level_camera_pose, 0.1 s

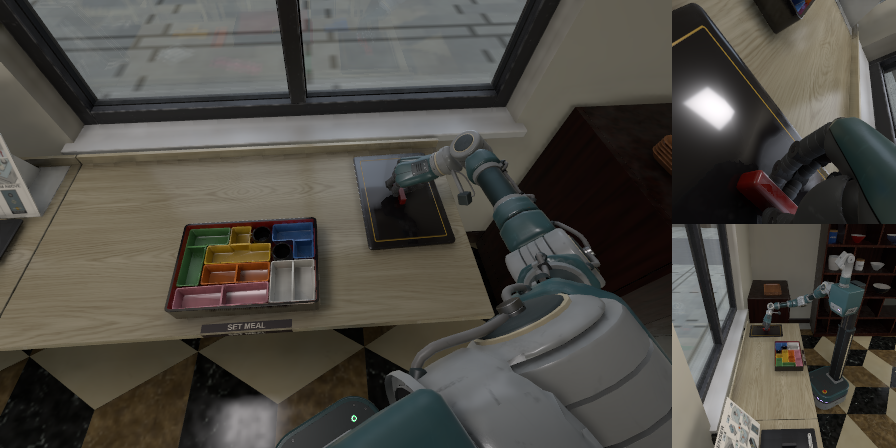R 177 665 560, -9 94 33, -99 -7 -9, 11, tips 15 32 124, 24 58 126, 6 59 125, -10 40 63, -21 39 57. Base. Head -29 56. Camera 701, 0 83 56, 100 0 0
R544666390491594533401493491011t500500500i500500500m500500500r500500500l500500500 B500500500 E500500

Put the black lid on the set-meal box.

R544665390491594533401493491000t501514495i499492497m500495498r500500498l500500498
